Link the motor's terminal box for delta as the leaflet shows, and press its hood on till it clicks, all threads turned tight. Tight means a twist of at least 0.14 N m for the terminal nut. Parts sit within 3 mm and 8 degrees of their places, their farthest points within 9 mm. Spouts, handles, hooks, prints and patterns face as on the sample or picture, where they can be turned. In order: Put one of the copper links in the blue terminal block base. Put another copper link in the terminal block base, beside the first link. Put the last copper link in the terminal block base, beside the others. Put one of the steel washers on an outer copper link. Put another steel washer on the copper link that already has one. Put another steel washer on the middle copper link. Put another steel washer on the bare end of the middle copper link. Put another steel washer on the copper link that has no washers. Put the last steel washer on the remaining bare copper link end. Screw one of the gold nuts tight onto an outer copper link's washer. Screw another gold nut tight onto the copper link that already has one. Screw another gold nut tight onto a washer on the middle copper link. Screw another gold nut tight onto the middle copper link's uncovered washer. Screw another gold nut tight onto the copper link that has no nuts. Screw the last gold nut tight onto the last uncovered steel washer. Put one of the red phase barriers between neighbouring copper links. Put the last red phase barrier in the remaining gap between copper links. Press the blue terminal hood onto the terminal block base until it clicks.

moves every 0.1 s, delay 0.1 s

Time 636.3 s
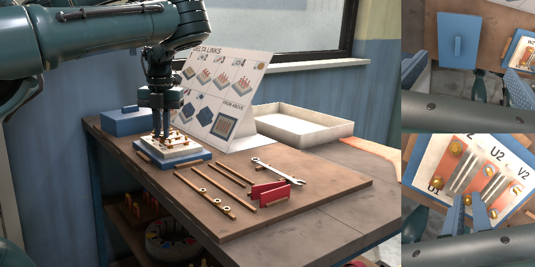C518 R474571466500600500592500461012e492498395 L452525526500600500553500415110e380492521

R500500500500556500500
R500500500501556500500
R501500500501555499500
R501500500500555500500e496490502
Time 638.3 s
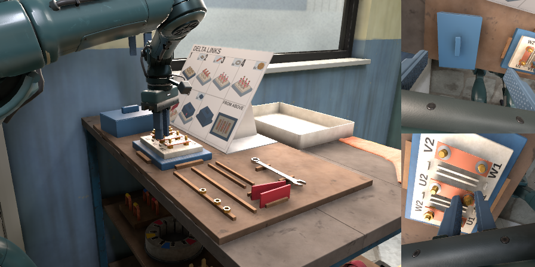C518 R474571466501600500477500403019e490493397 L452525526500600500553500415110e380492521

R500500500499444500500
R500500500500444500500
R500500500500445500500
R500500500500445501500
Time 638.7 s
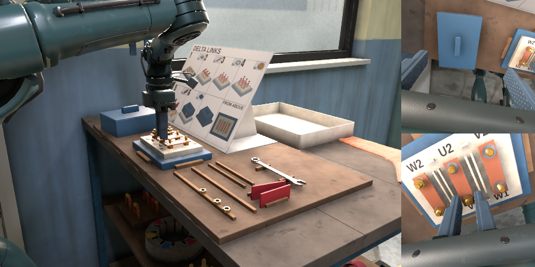C518 R474572466501600500554500416019e492496396 L452525526500600500553500415110e380492521

R500500500499445500500
R500501500500445500500
R499501500500444500500
R500500500500444500500
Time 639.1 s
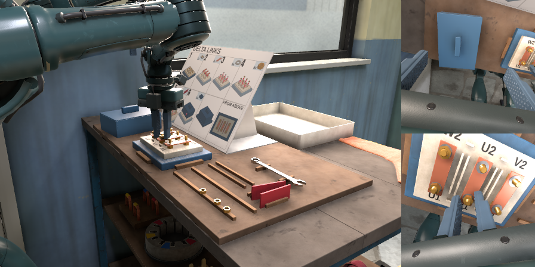C518 R474572466501600500598499480019e493499395 L452525526500600500553500415110e380492521

R500500500499444500500
R500500500499445500500e500501500
R500500500500444500500
R500500500500444500500
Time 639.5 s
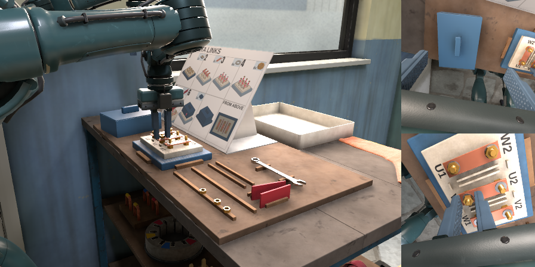C518 R474572466501600500587499549019e493500395 L452525526500600500553500415110e380492521

R500500500499444500500
R500500500499445500500
R500500500500445501500
R500500500500444501500
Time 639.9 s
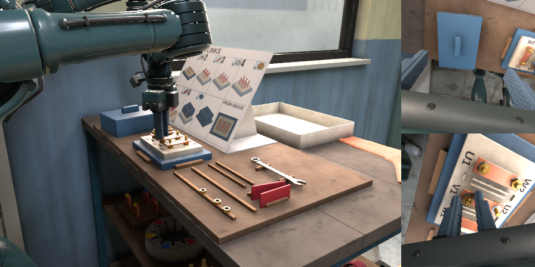C518 R474572466500600500515500599019e493503395 L452525526500600500553500415110e380492521

R500500500500445500500
R499500500499445500500
R500500500499444500500
R500500500500446500500
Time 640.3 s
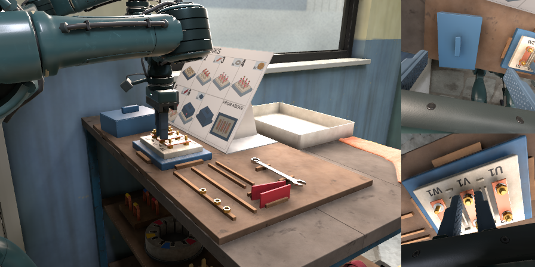C518 R474571466500600500439500579019e494504395 L452525526500600500553500415110e380492521

R500500500500456500500
R500500500500468500500
R500500500500483500500
R500500500500494500500
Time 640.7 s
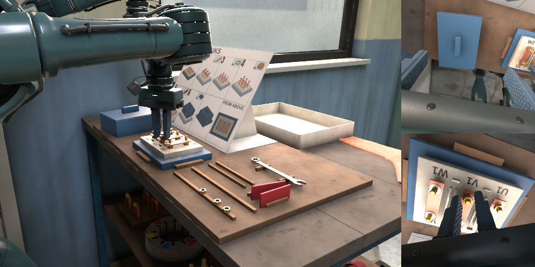C518 R474572466500600500409500541019e494505394 L452525526500600500553500415110e380492521

hold
R500500500500500500489
hold
hold
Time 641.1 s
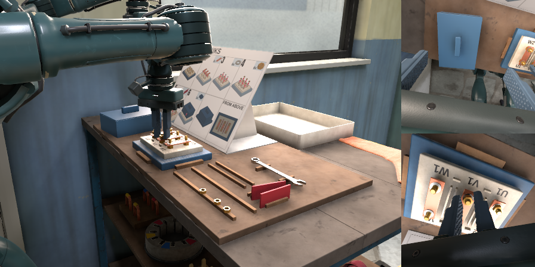C518 R474572466500600500408500540013e494505394 L452525526500600500553500415110e380492521

hold
hold
R500500500500500500495
R500500500500500500504
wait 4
R500500500500511500500
R500500500500524500500
R500500500500539500500e499495501
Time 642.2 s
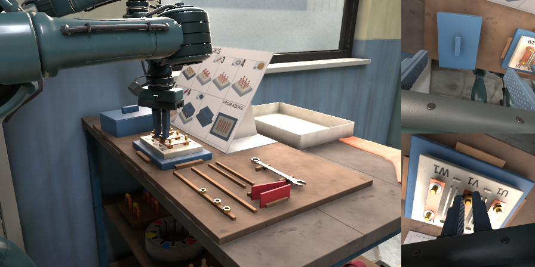C518 R474572466500600500413500550013e494505394 L452525526500600500553500415110e380492521

R500500500500549500500
R500500500500554500500
R500500500500555500500
R500500500500556499500
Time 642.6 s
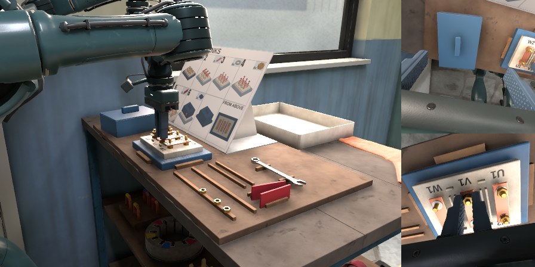C518 R474572466500600500466500594013e493503395 L452525526500600500553500415110e380492521

R500500500500556499500
R500500500501555500500
R500500500501555500500
R500500500501556499500e499493500
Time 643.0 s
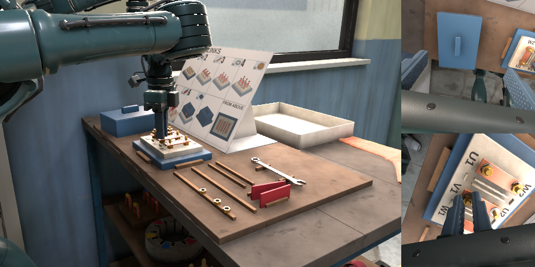C518 R474572466500600500535500594013e493503395 L452525526500600500553500415110e380492521

R500500500500556499500
R500500500500556499500
R500500500500556500500
R500500500501555500500
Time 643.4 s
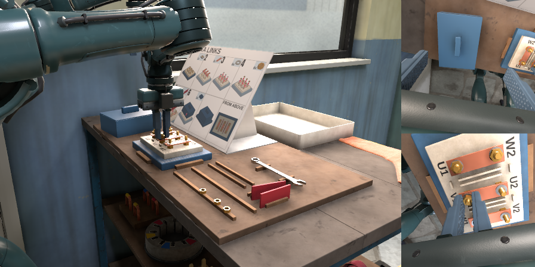C518 R474572466500600500592500539013e493500395 L452525526500600500553500415110e380492521

R500500500501556499500
R500500500500556499500
R500500500500555500500e497492503
R500500500500555500500
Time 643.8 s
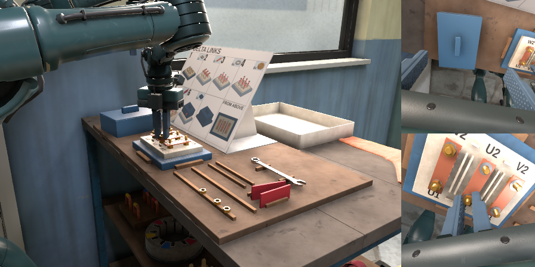C518 R474572466501600500587500451013e492498396 L452525526500600500553500415110e380492521

R500500500500555500500
R500500500501556500500
R500500500501556500500
R500500500500556500500
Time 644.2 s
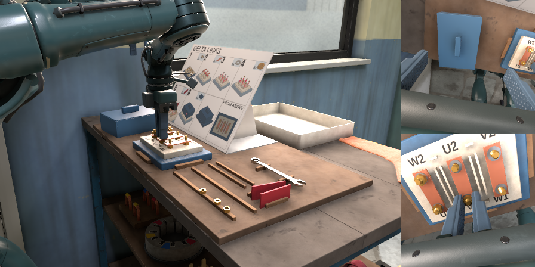C518 R474572466500600500526500403013e491495396 L452525526500600500553500415110e380492521

R500500500500555500500
R500500500500555499500
R501500500500554499500
R501500500501544500500
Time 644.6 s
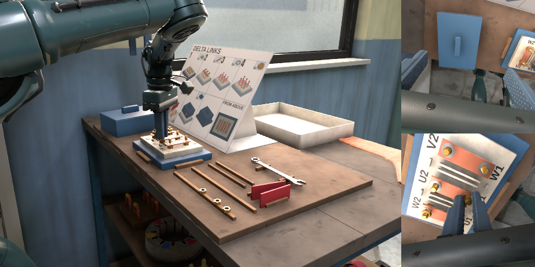C518 R474572466500600499448500414013e490493397 L452525526500600500553500415110e380492521

R501500500501532500510
R501500500500518499507
hold
hold
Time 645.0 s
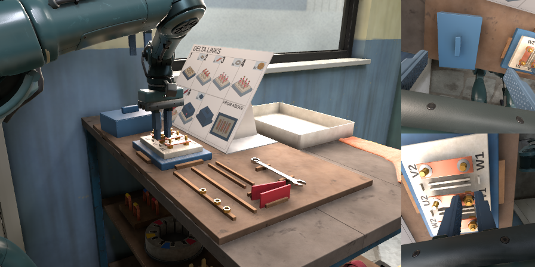C518 R474572466501600500419500441020e489491397 L452525526500600500553500415110e380492521

R500500500500497500500
R500500500500488500500
R500500500500477500500
R499500500500463500500
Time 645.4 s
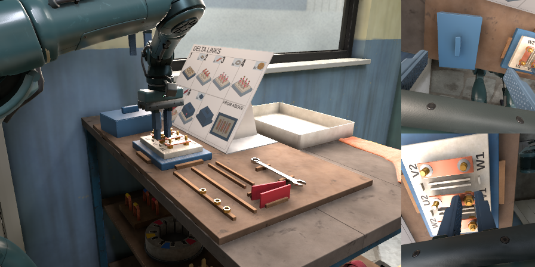C518 R474572466501600500426500433020e490492397 L452525526500600500553500415110e380492521

R499500500500453501500
R500500500500448501500
R501500500500446500500e502504499
R500500500500445500500
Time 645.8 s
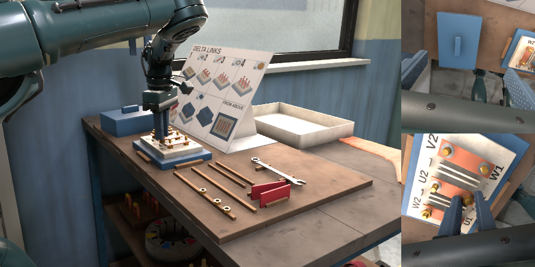C518 R474572466500600500475500403020e491494396 L452525526500600500553500415110e380492521

R499501500499445500500
R500501500499445500500
R500500501500446500500
R500500500500446500500
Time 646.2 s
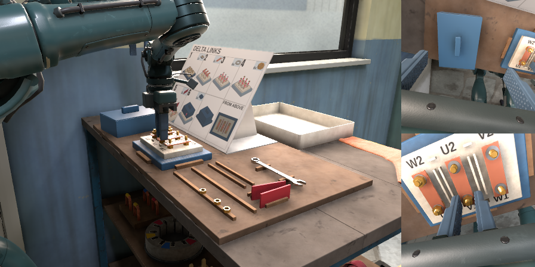C518 R474572466500600500560499420020e492497396 L452525526500600500553500415110e380492521

R500500500500446500500
R500500500500446500500
R500500500500446500500
R499500500500446500500
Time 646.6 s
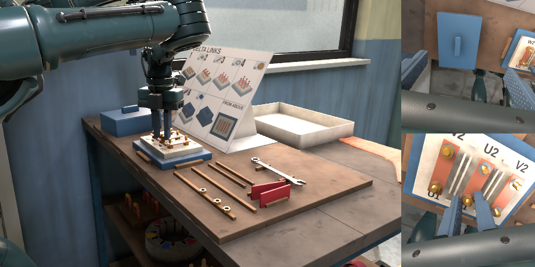C518 R474572466501600500597499476020e492499395 L452525526500600500553500415110e380492521

R500500500499448500500
R500500500499457500500
R500500500500469500500
R500500500500483500500
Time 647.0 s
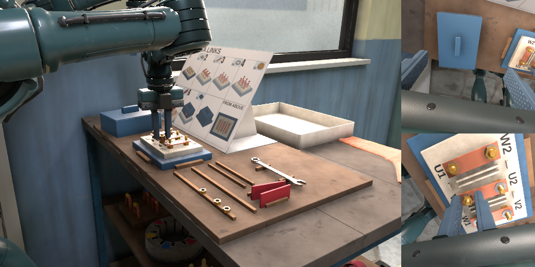C518 R474572466501600500586499551020e493501395 L452525526500600500553500415110e380492521

R500500500500494500500
hold
R500500500500500500480
hold
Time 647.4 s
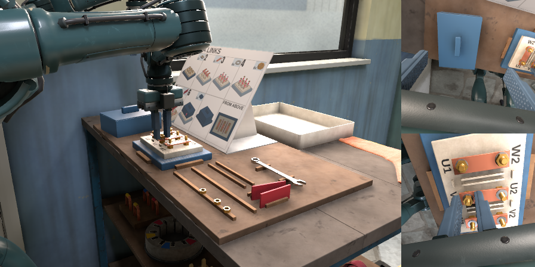C518 R474572466501600500580499559019e493501395 L452525526500600500553500415110e380492521

hold
hold
hold
hold
R500500500500510500500
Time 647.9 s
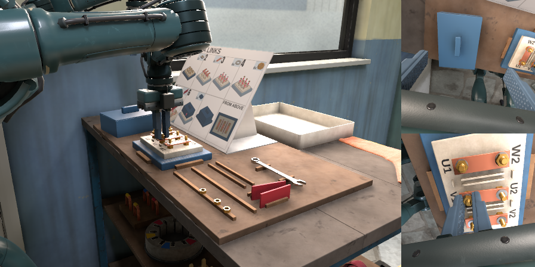C518 R474572466501600500581499559013e493501395 L452525526500600500553500415110e380492521

R500500500500522500500
R500500500500535500500e499495500
R500500500501545500500
R500500500501551500500
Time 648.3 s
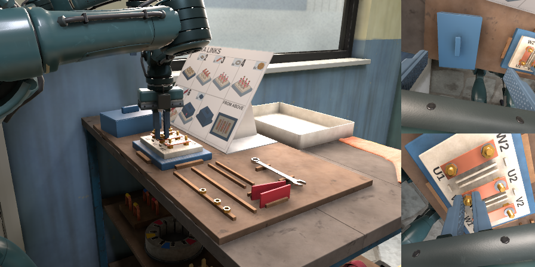C518 R474572466501600500599499517013e493500395 L452525526500600500553500415110e380492521

R500500500501553500500
R500500500500552500500
R500500500500552500500
R500500500501552500500e498492501
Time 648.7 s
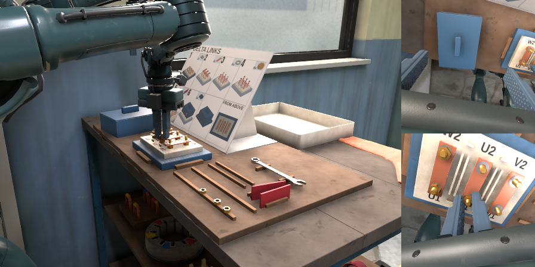C518 R474572466501600500588499452013e492499396 L452525526500600500553500415110e380492521

R500500500501550500500
R500500500501540500500
R500500500501529500500
R500500500501523500500
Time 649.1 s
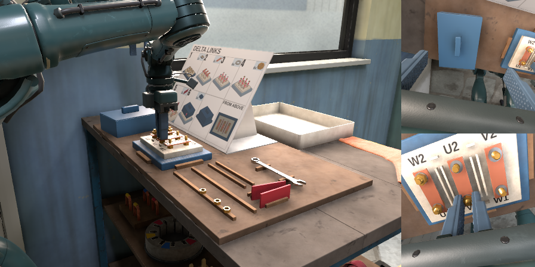C518 R474572466500600500538500408013e491496396 L452525526500600500553500415110e380492521

R500500500500521500500
R500500500500517500500
R500500500500497500500
hold
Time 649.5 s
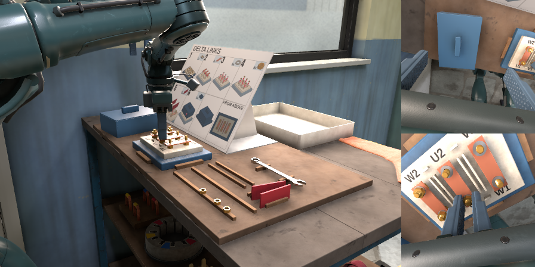C518 R474572466500600500522500403013e491496396 L452525526500600500553500415110e380492521

hold
hold
hold
R500500500500499500510
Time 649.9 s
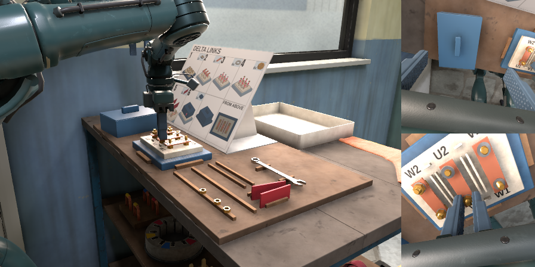C518 R474572466500600500527500404013e491496396 L452525526500600500553500415110e380492521

R500500500500500500507
hold
hold
R500499500
R500495500500499500500
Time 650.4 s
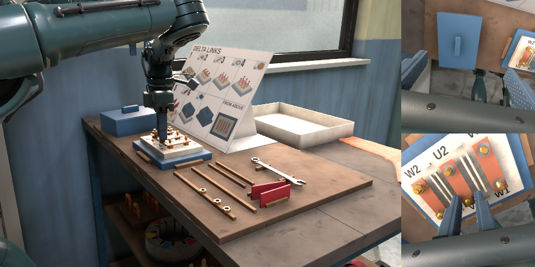C518 R474572466500600500527500404020e491496396 L452525526500600500553500415110e380492521

R501489499500498500503
R502485495500494500500
R505485489500489500500
R509489481500484500500
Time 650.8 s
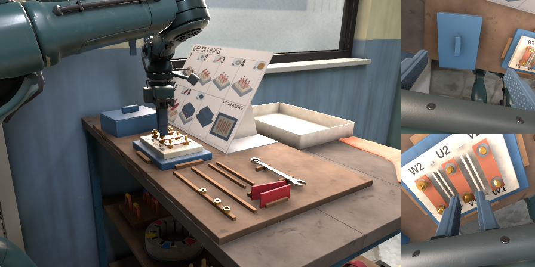C518 R475567465500600500533500406023e493493393 L452525526500600500553500415110e380492521

R512493474500481500500
R513498470500481500500
R514501470500481501500
R514502470500481501500
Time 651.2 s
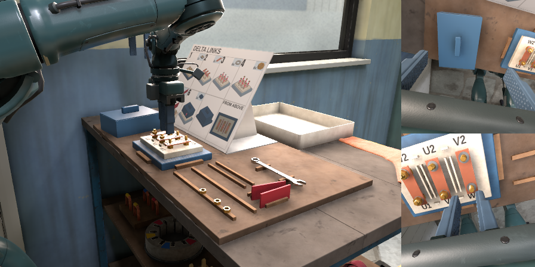C518 R479565455501600500554500416023e498491385 L452525526500600500553500415110e380492521

R514502470500480500500
R514502469499480500500
R514502469499481500500
R514502470500481500500
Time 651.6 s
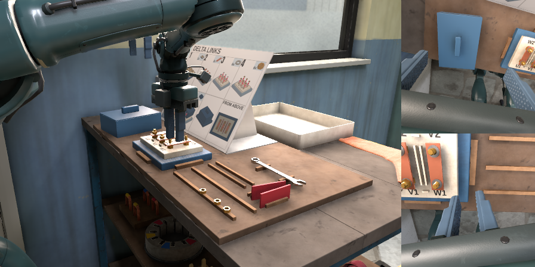C518 R486566441500600500578500437023e504492369 L452525526500600500553500415110e380492521

R514502469500480500500
R514502469500480500500
R514502469499480500500e503499470
R514503469499480500500
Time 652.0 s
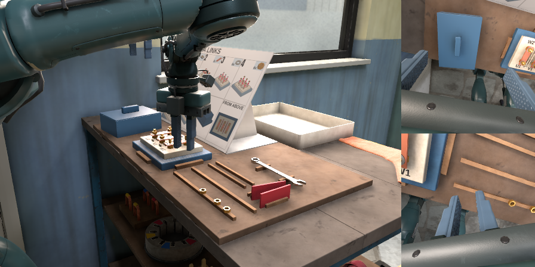C518 R492566428500600501593500462023e507492355 L452525526500600500553500415110e380492521

R514503470500481500500
R514504470500481501500
R513506471500480501500
R511511475500482500500
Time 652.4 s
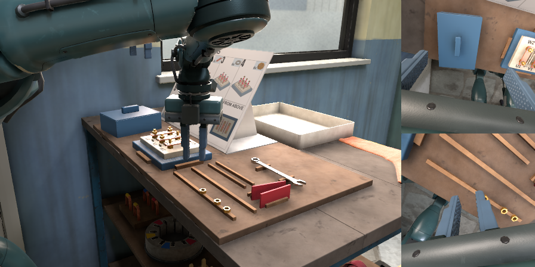C518 R499568415500600501599500490023e507494341 L452525526500600500553500415110e380492521

R508515480500484500500
R504516489499487500500
R502515496499489500500
R501512500500493500500
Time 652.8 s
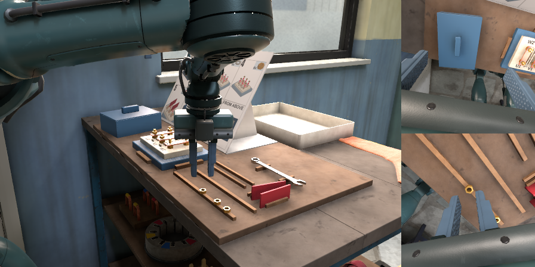C518 R502573409500600500599500510023e507497337 L452525526500600500553500415110e380492521

R500508501500496500500
R500504500500498500500
hold
R500500500
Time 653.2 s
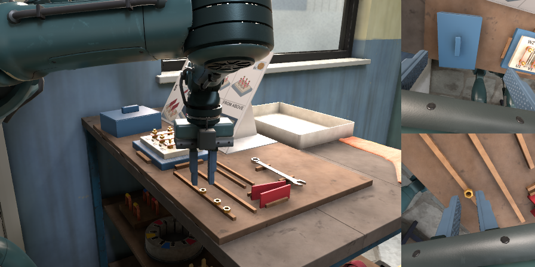C518 R502577409500600500598500518023e507499337 L452525526500600500553500415110e380492521

hold
R500501500
R500503500
R500506500
R500509500
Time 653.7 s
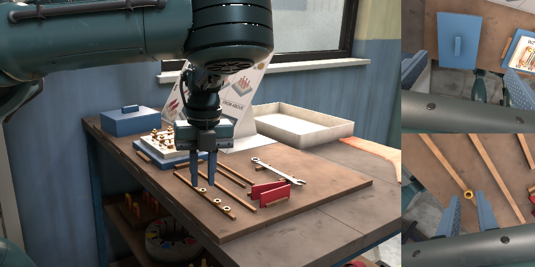C518 R502578409500600500598500518023e507500338 L452525526500600500553500415110e380492521

R500510500500501499500
R500508500
R500506500500500500500
hold
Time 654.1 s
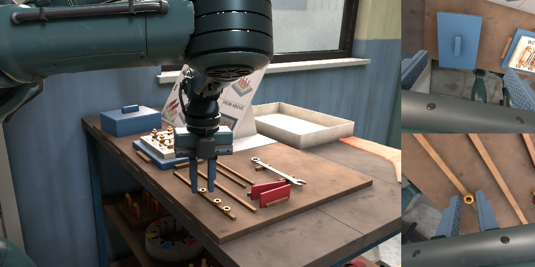C518 R502582409500600500599500517023e507501338 L452525526500600500553500415110e380492521

hold
hold
R500500500500500500486
hold
hold
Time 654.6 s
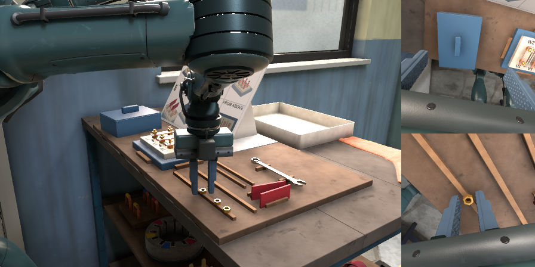C518 R502582409500600500598500517016e507501338 L452525526500600500553500415110e380492521

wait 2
R500500500500500500497
R500498500500500500497e500496500
R500493500500500500505e499493500
R500485500500497500500
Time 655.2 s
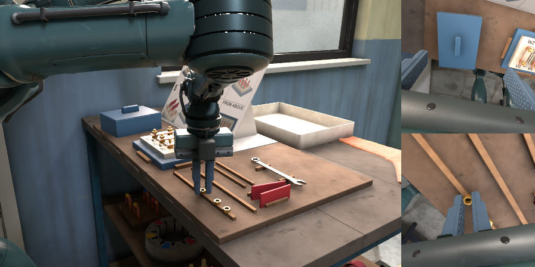C518 R502581409500600500598500517012e507500338 L452525526500600500553500415110e380492521

R500477500500493500500
R499469505500488500500
R496467513500485500500
R494471524500482500500
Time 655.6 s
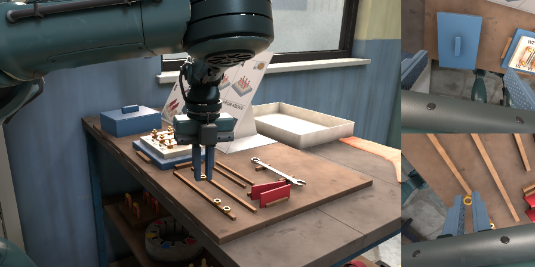C518 R501571410500600500596500530012e506495338 L452525526500600500553500415110e380492521

R491481535500481500500
R490490543500481500500
R489497546500481500500e499496547
R488500546500480500500
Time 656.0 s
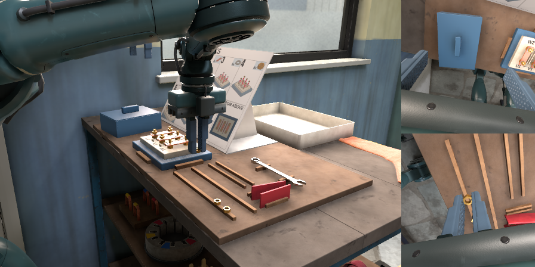C518 R497564425500600500584500554012e507493355 L452525526500600500553500415110e380492521

R488501545500480500500
R488501545501481500500
R488500545501481500500
R488500545501480500500
